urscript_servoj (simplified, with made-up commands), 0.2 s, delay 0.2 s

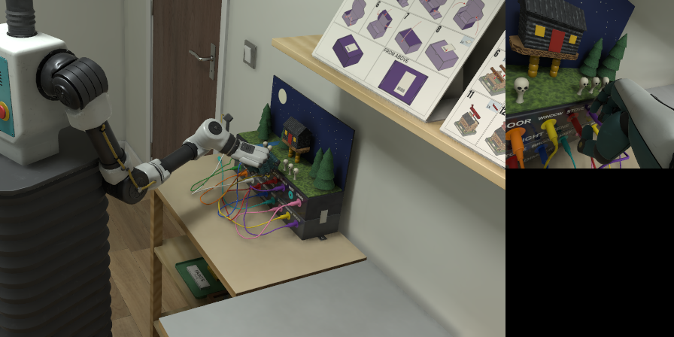R joints 17 2 82 -50 -65 84, 554 -367 140, 41 -23 -88, 28 -89 36, 11, tips 17 29 106, 17 66 108, 7 43 74, -10 40 66, -22 39 60. Torso joints 424. Base. Camera -877 -1298 1067, 73 50 -47, 60 -80 8
servoj([0.2956, 0.0340, 1.4268, -0.8779, -1.1372, 1.4586])
rq_move(226)
set_thumb([0.017, 0.029, 0.106])
set_index([0.017, 0.066, 0.108])
set_middle([0.007, 0.043, 0.074])
set_ring([-0.010, 0.040, 0.066])
set_little([-0.022, 0.039, 0.060])
set_torso([0.424])
set_base([0.000, 0.000, 0.0000])

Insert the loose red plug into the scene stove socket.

servoj([0.4783, -0.0025, 1.2465, -0.8385, -1.4957, 1.9097])
set_thumb([0.017, 0.028, 0.107])
set_little([-0.022, 0.040, 0.059])
set_base([0.000, 0.000, 0.0003])
